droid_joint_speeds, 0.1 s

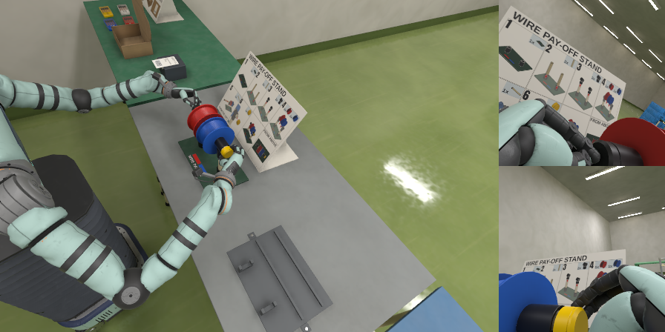R joints 21 54 2 98 109 -37 21, 576 -310 184, 37 82 -44, 89 -18 43, 31, tips 11 14 105, 18 57 105, 4 58 105. L joints 56 17 -22 72 98 -48 48, 621 -57 179, -19 -97 -18, -98 19 0, 0, tips 10 -40 102, 17 -36 103, 2 -41 105. Torso joints 238. Base. Camera 208 -741 833, 46 42 -78, 75 -66 9

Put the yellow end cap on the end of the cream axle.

[-0.01, 0.00, 0.03, -0.02, 0.04, -0.03, -0.03, 0.61, -0.010, -0.050, 0.005, 0.000, 0.030, 0.005, 0.000, 0.020, 0.005, 0.00, 0.00, 0.01, -0.01, 0.01, -0.01, -0.01, 1.00, -0.004, 0.010, 0.009, 0.002, -0.010, 0.007, 0.000, 0.000, 0.000, 0.000, 0.000, 0.000, 0.00]
